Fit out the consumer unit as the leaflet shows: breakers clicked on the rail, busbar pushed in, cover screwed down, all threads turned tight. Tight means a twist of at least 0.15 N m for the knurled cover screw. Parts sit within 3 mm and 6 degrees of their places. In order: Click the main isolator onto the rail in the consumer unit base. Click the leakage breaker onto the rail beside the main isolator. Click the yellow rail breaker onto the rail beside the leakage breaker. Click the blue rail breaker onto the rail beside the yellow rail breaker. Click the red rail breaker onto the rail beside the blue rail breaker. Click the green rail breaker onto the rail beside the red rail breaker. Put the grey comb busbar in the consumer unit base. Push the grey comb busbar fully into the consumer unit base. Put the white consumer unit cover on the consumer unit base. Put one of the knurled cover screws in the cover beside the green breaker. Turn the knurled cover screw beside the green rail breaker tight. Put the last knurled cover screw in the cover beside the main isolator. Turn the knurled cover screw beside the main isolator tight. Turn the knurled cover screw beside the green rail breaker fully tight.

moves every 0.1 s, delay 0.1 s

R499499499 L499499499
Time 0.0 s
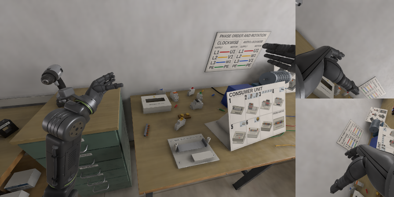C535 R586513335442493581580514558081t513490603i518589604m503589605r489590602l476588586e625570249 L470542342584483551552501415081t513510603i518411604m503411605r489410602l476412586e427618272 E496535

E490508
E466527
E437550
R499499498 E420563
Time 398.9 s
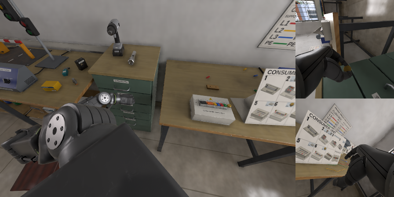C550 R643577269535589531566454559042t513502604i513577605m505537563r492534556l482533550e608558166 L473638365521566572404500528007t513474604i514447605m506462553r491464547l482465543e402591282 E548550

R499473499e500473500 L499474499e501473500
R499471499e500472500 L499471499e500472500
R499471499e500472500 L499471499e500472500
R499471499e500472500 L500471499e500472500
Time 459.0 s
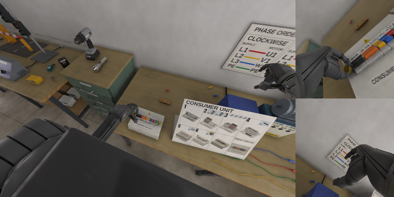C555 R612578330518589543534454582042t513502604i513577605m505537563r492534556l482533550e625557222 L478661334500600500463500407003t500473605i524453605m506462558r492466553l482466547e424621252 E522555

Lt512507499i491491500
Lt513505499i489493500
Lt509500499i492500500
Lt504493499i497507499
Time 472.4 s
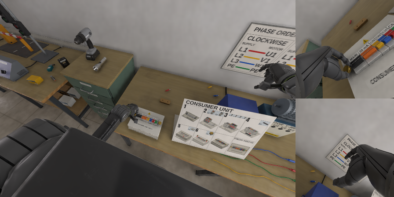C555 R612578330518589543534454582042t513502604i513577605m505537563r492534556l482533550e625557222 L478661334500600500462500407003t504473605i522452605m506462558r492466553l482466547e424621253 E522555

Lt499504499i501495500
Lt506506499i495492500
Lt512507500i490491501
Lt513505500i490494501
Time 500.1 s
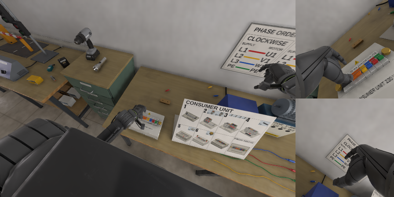C555 R612578330518589543534454582042t513502604i513577605m505537563r492534556l482533550e625557222 L497652326515598513463518409019t512482605i513439605m506463562r492466555l482467550e427622248 E522555

L562502475496487501500e551513507
L554507480493486505500e549510515
L542514485490485508500e550507513
L527518491490486509500e545504509
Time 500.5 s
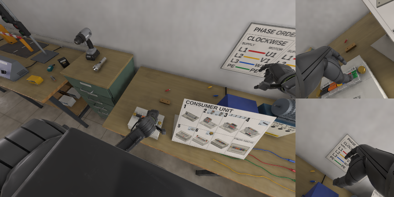C555 R612578330518589543534454582042t513502604i513577605m505537563r492534556l482533550e625557222 L514654320511599510475512404019t512482605i513439605m506463562r492466555l482467550e440625249 E522555

L514519495491488508500
L506518497493492506500
L501516498
L499511499498498502500
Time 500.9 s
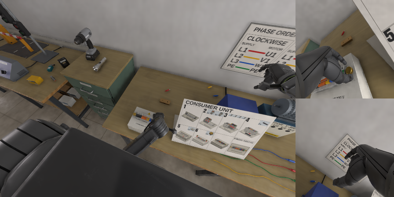C555 R612578330517589543534454582042t513502604i513577605m505537563r492534556l482533550e625557222 L518660318501600501487502401019t512482605i513439605m506463562r492466555l482467550e452626251 E522555

hold
hold
hold
L499500500
hold
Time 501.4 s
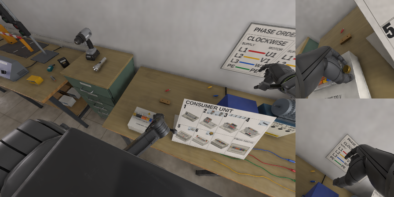C555 R612578330517589543534454582042t513502604i513577605m505537563r492534556l482533550e625557222 L518662318500600500488500401019t512482605i513439605m506463562r492466555l482467550e453626251 E522555

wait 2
L498500500
L497499500t500496500i500503500
Lt500494500i500506500
Lt500494500
Lt500494500i500506500
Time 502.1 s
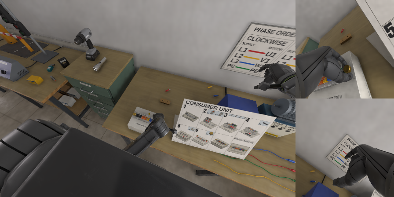C555 R612578330517589543534454582042t513502604i513577605m505537563r492534556l482533550e625557222 L518662318500600500488500401013t512478605i513442606m506463562r492466555l482467550e453626251 E522555

L499500500t500495500i500506500
Lt500499500i501506500
Lt500497499i500502499
Lt501484495i502513495m500500499r500500499l500500499
Lt503472489i504523489m500500497r500500497l500500498
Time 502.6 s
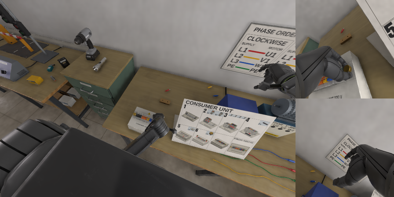C555 R612578330518589543534454582042t513502604i513577605m505537563r492534556l482533550e625557222 L518662318500600500488500401009t512477605i513447606m506463562r492466555l482467550e453626251 E522555

Lt504465483i506530484
Lt504466484m500500497l501500498
Lt504467484m500500497r500500498l501499498
Lr500500498
Lm500500497r500500498l500500498
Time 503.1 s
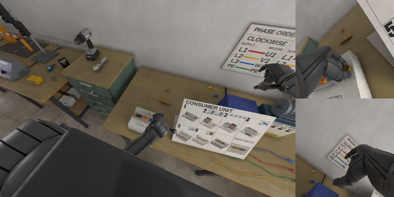C555 R612578330518589543534454582042t513502604i513577605m505537563r492534556l482533550e625557222 L518662318500600500488500401006t512474605i513449605m506463558r492466552l482466547e453626251 E522555

L499499500500501500500
L499499500500506500500t506468484m500500498r500500498l500500498
L500499500500511500500m500500498r500500498
L500499500500515499500
L500499500500517499500
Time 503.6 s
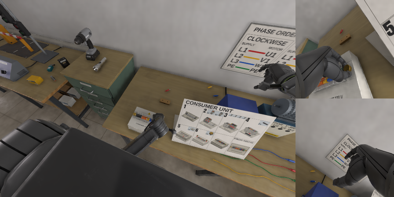C555 R612578330517589543534454582042t513502604i513577605m505537563r492534556l482533550e625557222 L518662318500600500483500401006t513474604i513449605m506463555r492466549l482466544e451626252 E522555

L500499500500518499500i506529485m500499499r500499499l500499499
L500499500500518500500
L501499500500519500500
L501499500500519500500e478498524
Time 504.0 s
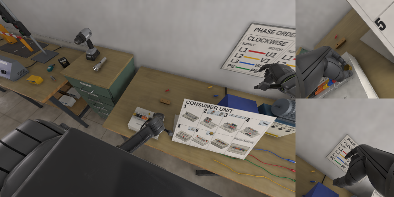C555 R612578330518589543534454582042t513502604i513577605m505537563r492534556l482533550e625557222 L518662318500600500463500407006t516474604i513448605m506462553r492465548l482465543e445626257 E522555

L501499500500519499500t500468485r500499499
L501499500500518499500
L501499500500518499500
L501499500500518499500
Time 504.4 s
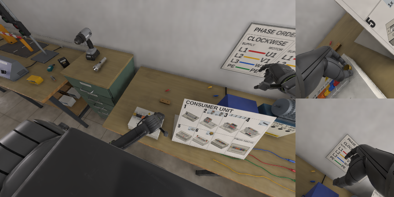C555 R612578330518589543534454582042t513502604i513577605m505537563r492534556l482533550e625557222 L518662318500600500446500416006t517474605i513449605m506462553r492464547l482465543e439625264 E522555

L501499500500513500500
L501499500500508500500t497468484i506529484
hold
hold
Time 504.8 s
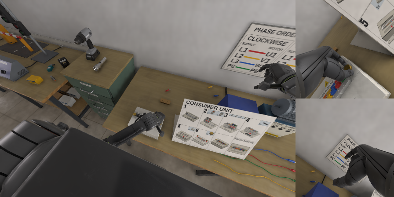C555 R612578330518589543534454582042t513502604i513577605m505537563r492534556l482533550e625557222 L518662319500600500436500424006t518474605i513449605m506462553r492464547l482465543e436624267 E522555

Lt495468484
hold
hold
L500500499500500500500
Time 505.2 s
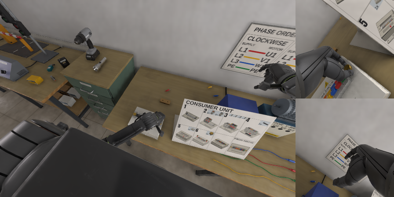C555 R612578330518589543534454582042t513502604i513577605m505537563r492534556l482533550e625557222 L518662319500600500435500424006t518474605i513449605m506462553r492464547l482465543e436624267 E522555

hold
Lt494468485i506529484
hold
Lt497480493i503519492
Lt500496499i501503499
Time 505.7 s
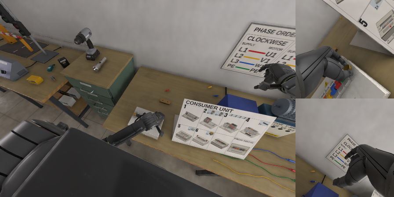C555 R612578330518589543534454582042t513502604i513577605m505537563r492534556l482533550e625557222 L518662318500600500435500424006t517474605i513449605m506462553r492464547l482465543e436624267 E522555

Lt501501500i500499500
Lt500501500i500499500
L499500500t500501500i500498500
Lt500502500i500498500
Lt498506499i500494500m500501502r500500501l500500501
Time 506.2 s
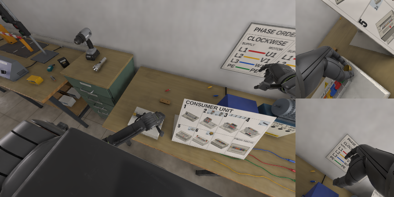C555 R612578330517589543534454582042t513502604i513577605m505537563r492534556l482533550e625557222 L518662318500600500435500424010t518477605i513446605m506462553r492464547l482465543e436624267 E522555

Lt496506499i500495500m500501503r500501503
Lt495505499m499500505r500503504l500502505
Lt497500500m499500505r500501505l500501503
L499499499m500500505
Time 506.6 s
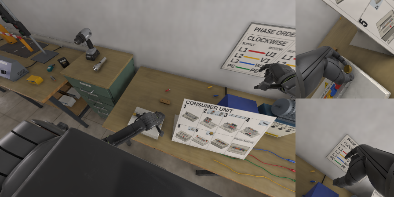C555 R612578330518589543534454582042t513502604i513577605m505537563r492534556l482533550e625557222 L518662319500600500435500424017t515482604i513442605m506463556r492466550l482466545e435624267 E522555

Li499499500m500500502r500500502l500500501
Lt499499500m500500502r500500502l501501502
hold
Lr500500502l501500502
Lm500500501
Li500501500m500500501l500500501
hold
